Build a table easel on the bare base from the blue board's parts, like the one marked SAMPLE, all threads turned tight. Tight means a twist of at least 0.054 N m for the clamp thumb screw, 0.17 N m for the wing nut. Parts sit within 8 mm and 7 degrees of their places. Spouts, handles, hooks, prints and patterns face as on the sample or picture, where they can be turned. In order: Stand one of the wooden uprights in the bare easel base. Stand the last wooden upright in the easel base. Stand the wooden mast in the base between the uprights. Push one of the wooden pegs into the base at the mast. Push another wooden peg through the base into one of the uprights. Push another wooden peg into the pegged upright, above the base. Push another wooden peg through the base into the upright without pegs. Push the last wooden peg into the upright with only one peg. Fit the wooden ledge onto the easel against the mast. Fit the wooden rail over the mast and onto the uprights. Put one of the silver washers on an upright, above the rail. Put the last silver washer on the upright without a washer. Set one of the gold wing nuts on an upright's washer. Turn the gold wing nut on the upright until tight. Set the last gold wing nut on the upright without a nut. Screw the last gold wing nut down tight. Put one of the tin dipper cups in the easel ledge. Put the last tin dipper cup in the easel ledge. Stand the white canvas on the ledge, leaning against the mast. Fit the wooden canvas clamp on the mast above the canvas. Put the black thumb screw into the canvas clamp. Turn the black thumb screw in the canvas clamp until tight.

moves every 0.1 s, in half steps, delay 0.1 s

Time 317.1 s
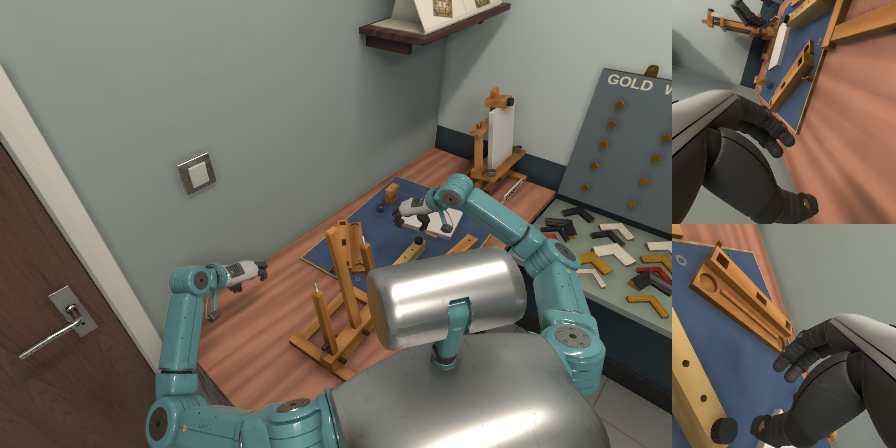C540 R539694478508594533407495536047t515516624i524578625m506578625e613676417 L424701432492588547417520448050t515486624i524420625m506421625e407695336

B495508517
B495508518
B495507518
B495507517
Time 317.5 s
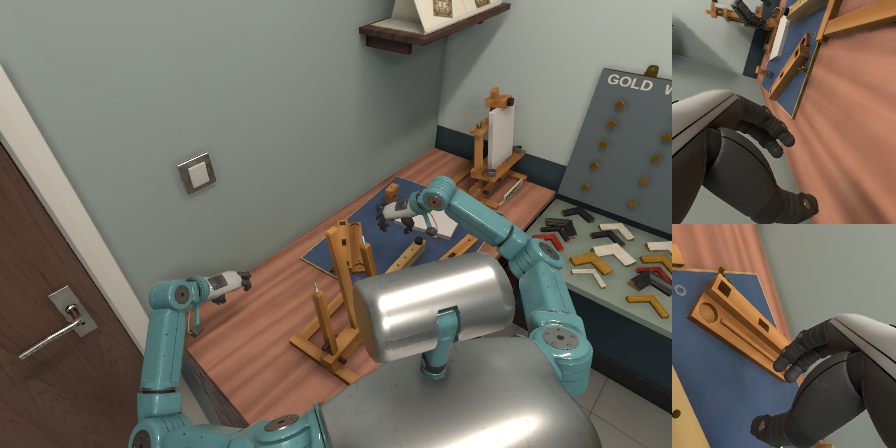C540 R527694474506594533405495531047t515516624i524578625m506578625e604676418 L415701423489588547420520444050t515486624i524420625m506421625e403695327

B495507516
B496508516
B496507516
B496507515
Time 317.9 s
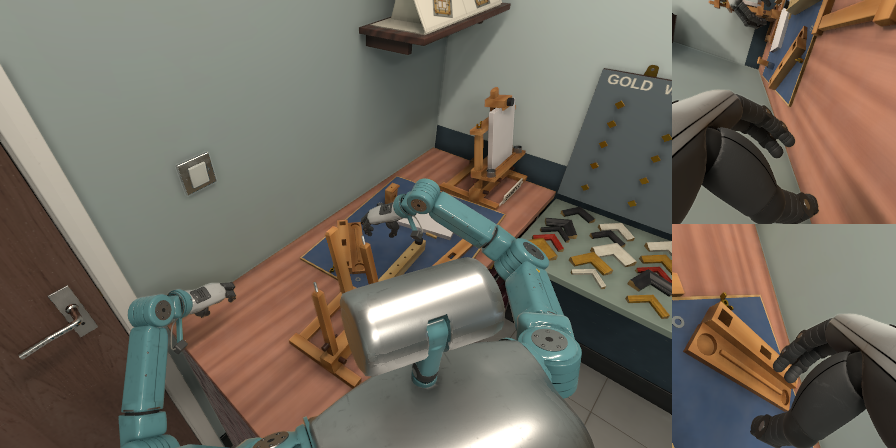C540 R516694471504594533404495527047t515516624i524578625m506578625e595676418 L406701413487588546423520440050t515486624i524420625m506421625e399695317

B496506513
B496506512
B497505511
B497504510
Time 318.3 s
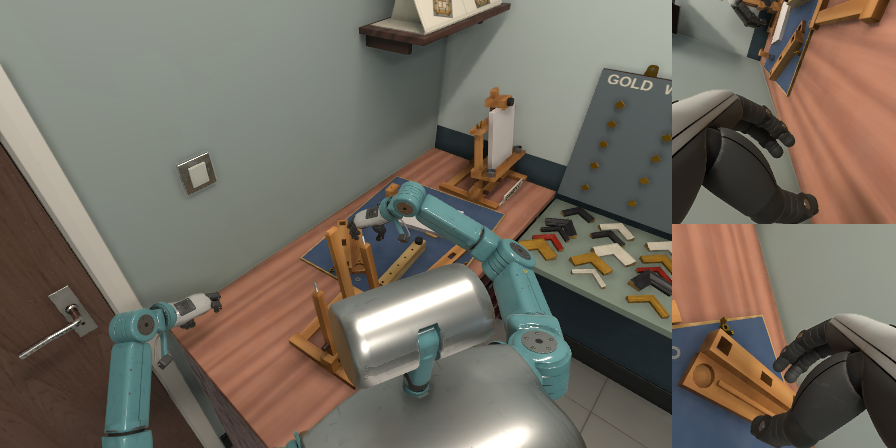C540 R507694467503594533403495522047t515516624i524578625m506578625e588676418 L399701405485588545425520436050t515486624i524420625m506421625e396695308

B498504509
B498503507
B498502506
B499502504
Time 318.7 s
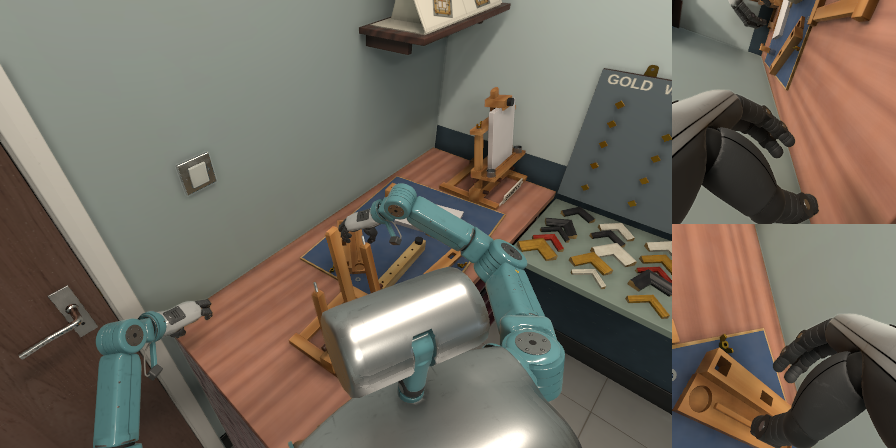C540 R501694465502594534402495520047t515516624i524578625m506578625e583676418 L395701400484588545427520434050t515486624i524420625m506421625e395695303

hold
B500500501
B500500501
B499501502
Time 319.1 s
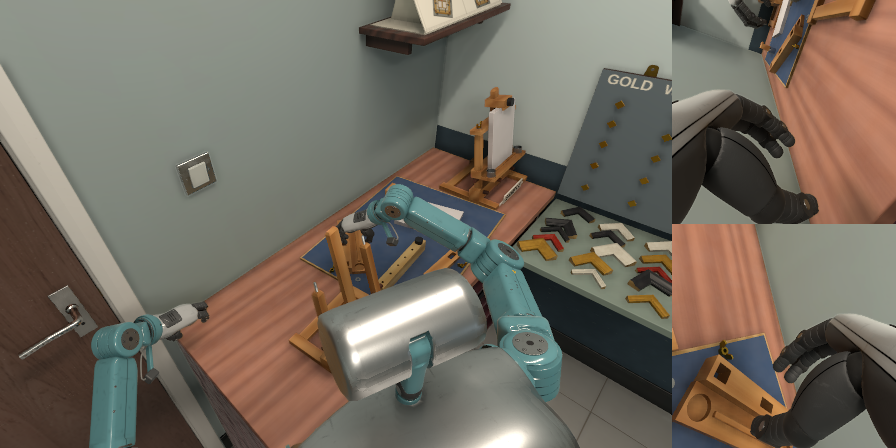C540 R499694464502594533402495519047t515516624i524578625m506578625e582676418 L394701398483588545428520434050t515486624i524420625m506421625e394695301

B499502503
B499502504
B499502504
B498502505
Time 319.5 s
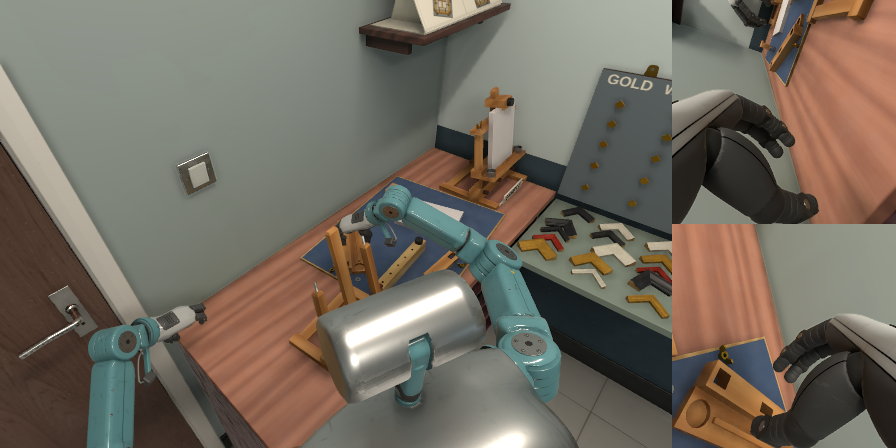C540 R497694463501594534402495518047t515516624i524578625m506578625e581676418 L393701396483588545428520433050t515486624i524420625m506421625e394695300

B498503506
B498503507
B498503508
B498504508
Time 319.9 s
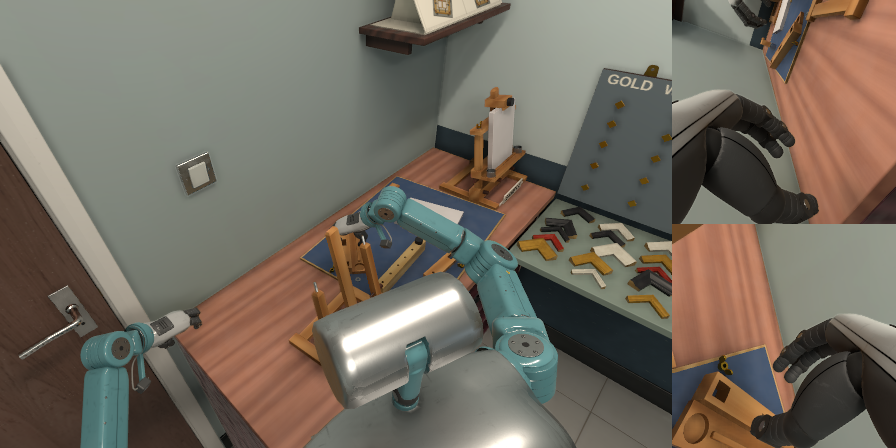C540 R494694461501594534401495516047t515516624i524578625m506578625e578676418 L390701393482588544430520432050t515486624i524420625m506421625e393695296

B498504508
B498504509
B498504509
B497504508
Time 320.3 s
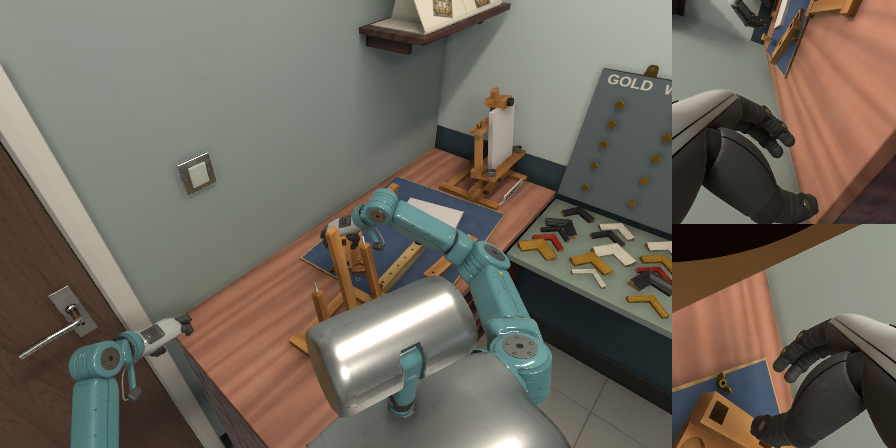C540 R488694459500594534401495514047t515516624i524578625m506578625e573676417 L386701388481588544431520430050t515486624i524420625m506421625e392695291

B497503508
B498503508
B498503508
B498503507
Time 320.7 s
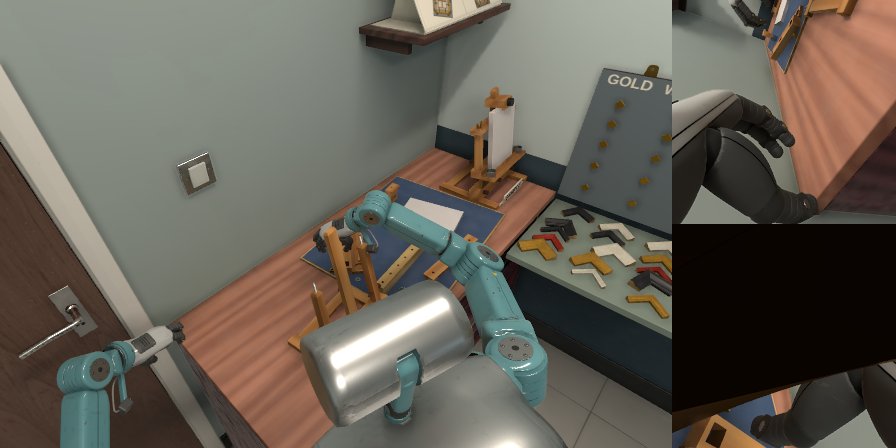C540 R483694456499594533401495511047t515516624i524578625m506578625e569676417 L383701382480588543433520428050t515486624i524420625m506421625e391695286

R500498498500502500500 B498503506
R500500500 B499503505
B499502505
B499502504
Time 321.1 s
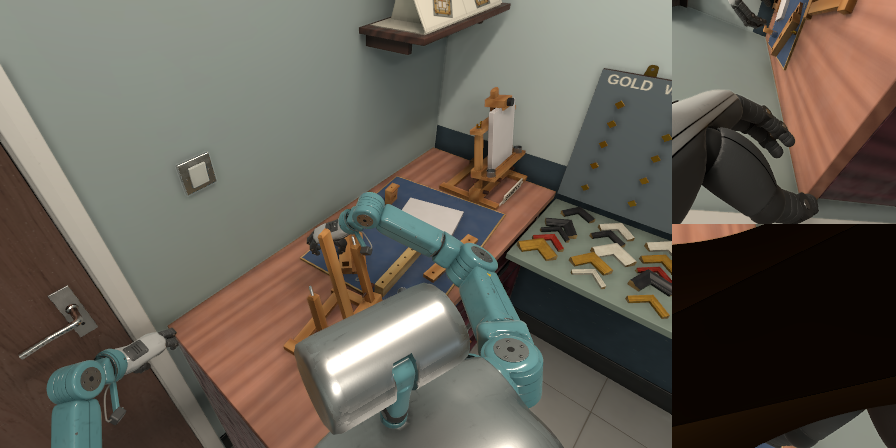C540 R479694454498594533401494509047t515516624i524578625m506578625e566676416 L381701378479588543435520427050t515486624i524420625m506421625e390695282

B499501503
hold
hold
hold
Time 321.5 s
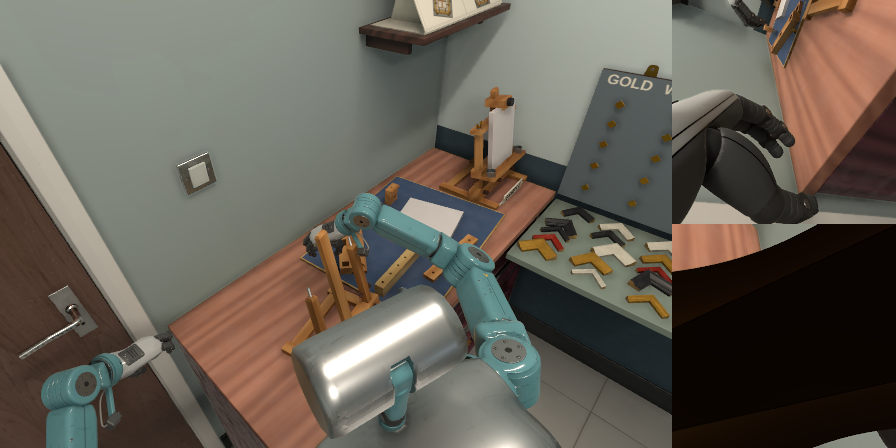C540 R477694453498594533400495508047t515516624i524578625m506578625e564677416 L379701376479588543435520426050t515486624i524420625m506421625e390695280

hold
R505508514502498498500 L498500498
R514518529504496496500 L496502498500498500500
R525534555508494494500 L496502498
R535544576512492491500
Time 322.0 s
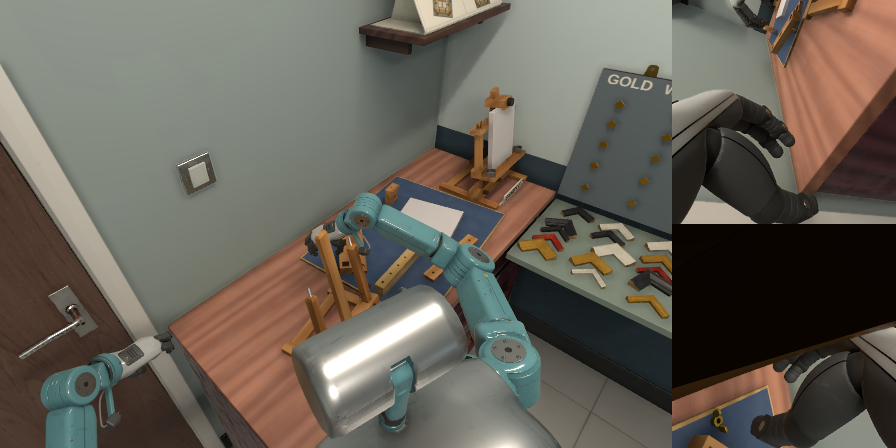C540 R478696456498594534400496507047t515516624i524578625m506578625e565677416 L379701376478588543436520426050t515486624i524420625m506421625e390695280

R539550586513492489500
R537550582511492489500
R530540562510494491500
R518524541508496496500
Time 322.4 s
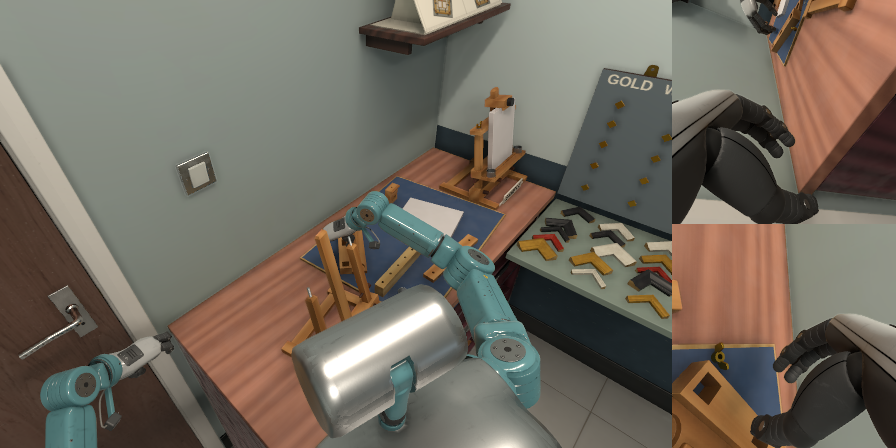C540 R486705473503591541400503501047t515516624i524578625m506578625e565678416 L379701376478588542436520426050t515486624i524420625m506421625e390695280

R509510519
hold
hold
R500500500
